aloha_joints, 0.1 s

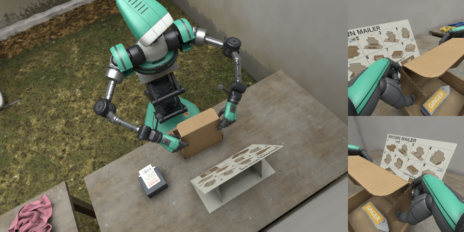R joints 75 44 -56 84 96 -52 15, 635 -101 956, -11 60 -79, 93 35 13, 32, tips 15 14 124, 15 79 125, 6 43 74, -10 40 66, -22 39 60. L joints 83 49 -69 84 105 -45 12, 634 110 954, -10 -59 -80, -93 35 -14, 31, tips 15 -15 124, 15 -79 125, 6 -44 75, -10 -40 66, -22 -39 60. Torso joints 198. Base. Camera 1154 -245 2049, -53 13 -84, 43 90 -13
[1.456, 0.854, -1.212, 1.467, 1.828, -0.793, 0.208, 0.33, 0.015, -0.015, 0.124, 0.015, -0.079, 0.125, 0.006, -0.044, 0.075, -0.010, -0.040, 0.066, -0.022, -0.039, 0.060, 1.303, 0.776, -0.973, 1.458, 1.668, -0.903, 0.259, 0.33, 0.015, 0.014, 0.124, 0.015, 0.079, 0.125, 0.006, 0.043, 0.074, -0.010, 0.040, 0.066, -0.022, 0.039, 0.060, 0.198, 0.000, 0.000, 0.000]

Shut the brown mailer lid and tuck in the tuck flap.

[1.347, 0.996, -1.210, 1.711, 1.700, -0.528, 0.189, 0.32, 0.018, -0.016, 0.124, 0.016, -0.079, 0.125, 0.007, -0.044, 0.075, -0.010, -0.041, 0.066, -0.021, -0.039, 0.060, 1.165, 0.924, -0.970, 1.705, 1.586, -0.631, 0.222, 0.33, 0.018, 0.014, 0.124, 0.015, 0.079, 0.125, 0.006, 0.043, 0.075, -0.010, 0.040, 0.067, -0.021, 0.039, 0.060, 0.198, 0.000, 0.000, 0.000]
